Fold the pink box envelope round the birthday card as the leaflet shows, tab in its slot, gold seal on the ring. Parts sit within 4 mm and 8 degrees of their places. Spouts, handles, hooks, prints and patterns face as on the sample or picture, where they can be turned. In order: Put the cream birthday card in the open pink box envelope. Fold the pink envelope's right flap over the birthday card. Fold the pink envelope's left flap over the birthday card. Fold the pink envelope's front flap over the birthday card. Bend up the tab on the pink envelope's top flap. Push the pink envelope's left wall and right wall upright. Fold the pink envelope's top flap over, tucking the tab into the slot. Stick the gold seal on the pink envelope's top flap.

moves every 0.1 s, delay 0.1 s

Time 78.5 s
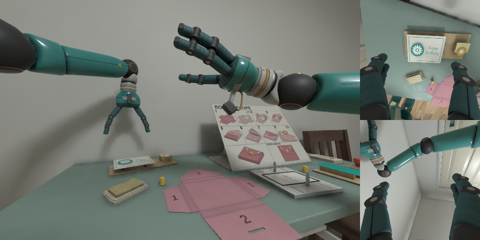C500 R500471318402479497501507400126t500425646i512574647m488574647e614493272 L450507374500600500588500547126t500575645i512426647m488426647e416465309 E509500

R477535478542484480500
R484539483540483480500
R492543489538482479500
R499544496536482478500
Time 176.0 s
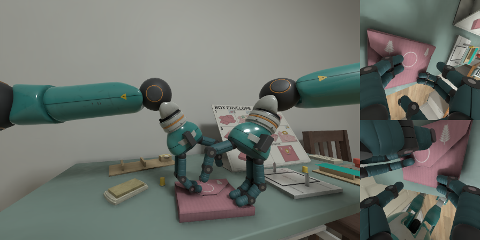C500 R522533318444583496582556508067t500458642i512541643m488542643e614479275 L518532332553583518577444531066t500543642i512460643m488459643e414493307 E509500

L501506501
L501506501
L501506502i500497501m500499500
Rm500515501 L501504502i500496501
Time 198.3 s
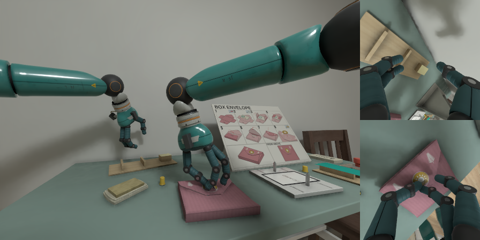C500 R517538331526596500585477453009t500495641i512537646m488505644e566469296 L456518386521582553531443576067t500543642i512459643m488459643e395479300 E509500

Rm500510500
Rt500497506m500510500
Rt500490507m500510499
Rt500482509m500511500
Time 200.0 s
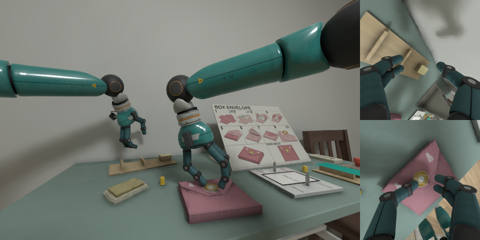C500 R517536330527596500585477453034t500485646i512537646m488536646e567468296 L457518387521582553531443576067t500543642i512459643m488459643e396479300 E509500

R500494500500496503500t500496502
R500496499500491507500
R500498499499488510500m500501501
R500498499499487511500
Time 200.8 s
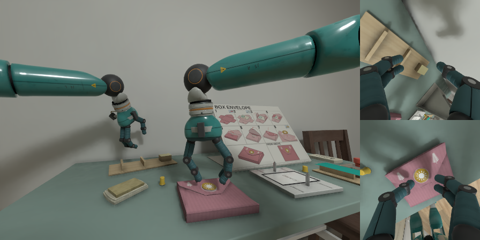C500 R516532330502600503598498480041t500480649i512537646m488537647e582469293 L456518386521582553531443576067t500543642i512459643m488459643e395479300 E509500

R500498498498487511500
R499498499499487511500
R499498500499488510500
R499499499499490509500
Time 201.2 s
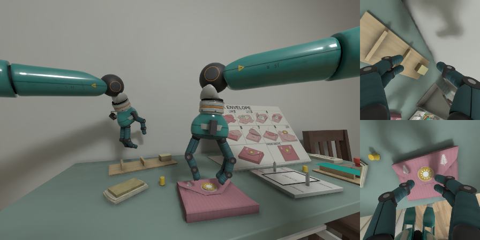C500 R516531329485599500599515499041t500480649i512537646m488537647e589472291 L456518386521582553531443576067t500543642i512459643m488459643e395479300 E509500

R500500500499494505500
R500500500
hold
hold
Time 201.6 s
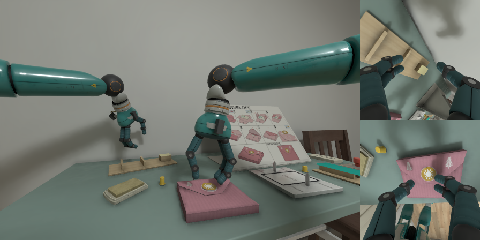C500 R515531329479598498598521507041t500480649i512537646m488537647e590473290 L456518386521582553531443576067t500543642i512459643m488459643e395479300 E509500

R500500500500500501500
hold
hold
R494505501500494500500
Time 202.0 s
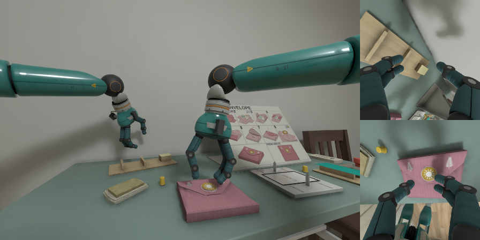C500 R515531329478598498597522507041t500480649i512537646m488537647e591474290 L457518386521582553531443576067t500543642i512459643m488459643e395479300 E509500

R489509502500489500500
R491512501500492499500
R497511500
R500507500
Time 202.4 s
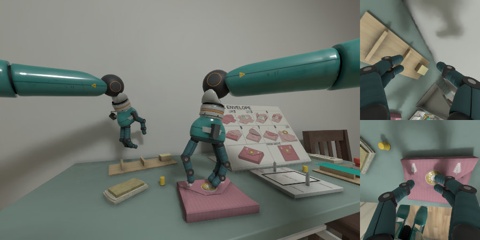C500 R512535330480598496596521517041t500480649i512537646m488537647e587476291 L456518386521582553531443576067t500543642i512459643m488459643e396479300 E509500

Ri500501501m500501500
R500499500i500502502m500502500
R500494500500500501500i500503503m500503501
R497494498i500504502
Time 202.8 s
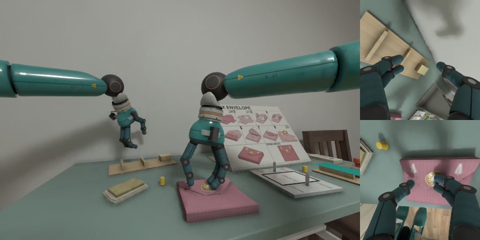C500 R512534330480598496596521517041t500480649i512538647m488538646e587476292 L456518387521582553531443576067t500543642i512459643m488459643e395479300 E509500

R494498496i500501500m500500501
R494505497i500498499m500499500
R497509499
R500507500m500499499
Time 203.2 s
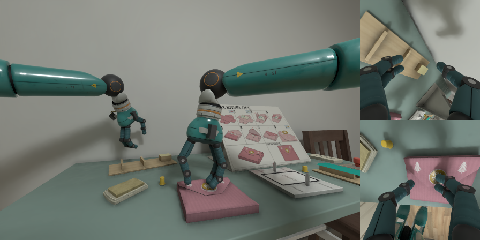C500 R510534329479598497596521517042t500480649i512539647m488539647e586476292 L456518386521582553531443576067t500543642i512459643m488459643e395479300 E509500

R500505499i500498499
R499500499
R498495499
R495494500
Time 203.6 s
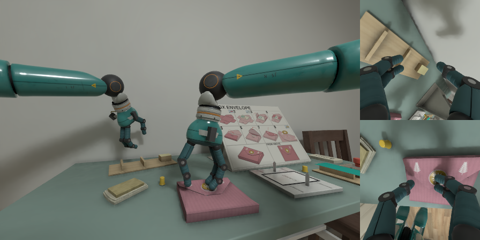C500 R510535329479598497596521517040t500480649i512537646m488538646e586476292 L456518387521582553531443576067t500543642i512459643m488459643e395479300 E509500

R493497500i500501501
R494505500
R498510501
hold
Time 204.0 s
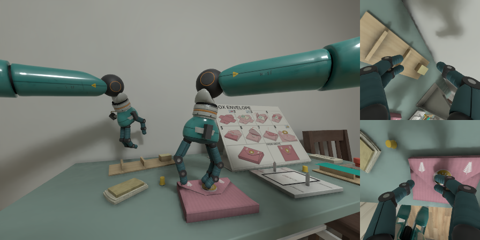C500 R508535329479598496596521517041t500480649i512538646m488538646e584476292 L456518386521582553531443576067t500543642i512459643m488459643e395479300 E509500

R500505500
Rm500501501
Ri500502501m500502501
R500504500i500503502
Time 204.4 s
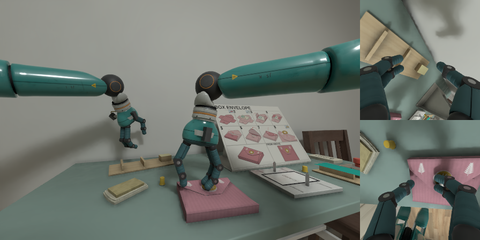C500 R508535329479598497596521517040t500480649i512537646m488537647e584476293 L456518386521582553531443576067t500543642i512459643m488459643e395479300 E509500

R500498500i500504502m500503501
R501491500
R503482500m500501500
R505475500i500499499m500499499
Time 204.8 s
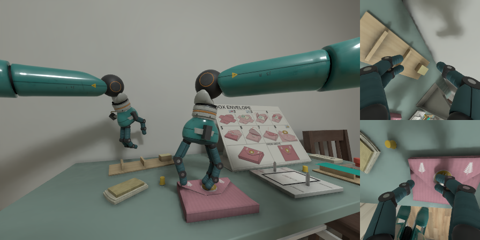C500 R508532329479598496596521517043t500480649i512540648m488540647e584474292 L457518387521582553531443576067t500543642i512459643m488459643e396479300 E509500

R513468499i500498499m500498499
R520464498i500498499
R523466497e518479491
R523472497
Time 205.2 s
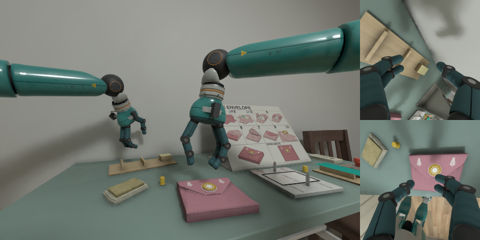C500 R515518328479598497596521517041t500480649i512538647m488538647e591466289 L457518386521582553531443576067t500543642i512459643m488459643e396479299 E509500

R518479498
R512487498
R505494499
R501498500
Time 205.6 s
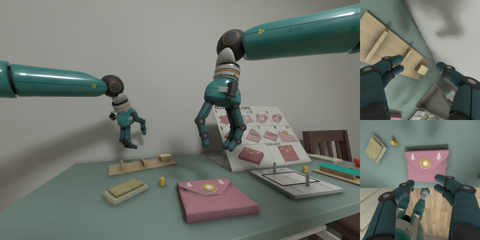C500 R521510327479598497596522517041t500480649i512538647m488538647e595463287 L456518386521582553531443576067t500543642i512459643m488459643e395479299 E509500

hold
hold
hold
Rt500489498i500518500m500517500
Rt500485499
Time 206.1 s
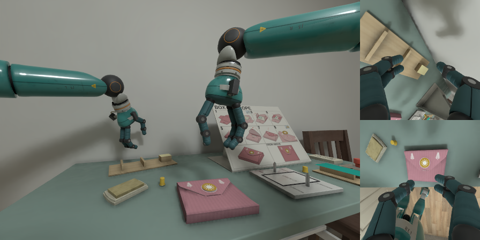C500 R521510327479598496596521517046t500478649i512541647m488541647e595463287 L457518386521582553531443576067t500543642i512459643m488459643e396479299 E509500

Rt500485499i500516499m500516500
Rt500482498m500508499
Rt500483498m500504500
Rt500487498
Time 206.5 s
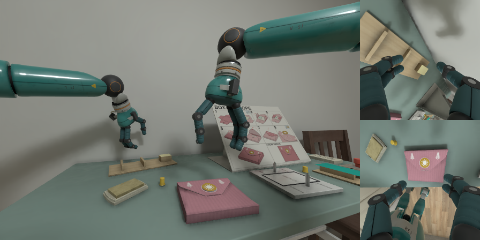C500 R521510327479598496596521517083t500456647i512557647m488556647e595463287 L456518386521582553531443576067t500543642i512459643m488459643e396479299 E509500

hold
hold
hold
hold
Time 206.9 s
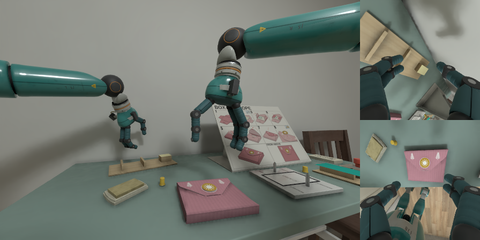C500 R521510327479598496596521517090t500450646i512557646m488557647e595463287 L456518386521582553531443576067t500543642i512459643m488459643e396479299 E509500

hold
hold
hold
hold
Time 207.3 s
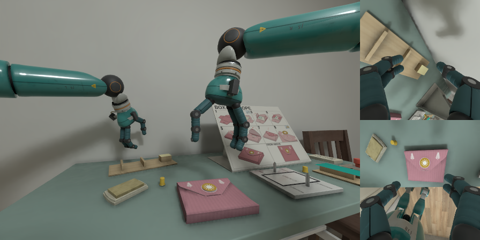C500 R521510327479598496596521517090t500450646i512557646m488557647e595463287 L456518386521582553531443576067t500543642i512459643m488459643e396479299 E509500

hold
hold
hold
hold
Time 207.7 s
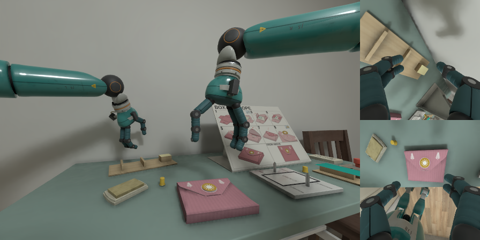C500 R521510327479598496596521517090t500450646i512557646m488557647e595463287 L456518386521582553531443576067t500543642i512459643m488459643e396479299 E509500

done
